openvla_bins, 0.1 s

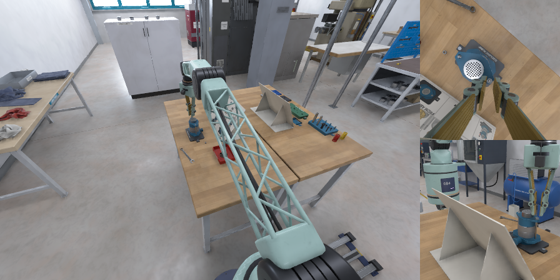R -145 -211 1266, 0 74 67, -78 -42 47, 18. Camera 858, 0 -75 -66

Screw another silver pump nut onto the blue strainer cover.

128 128 128 128 104 107 26
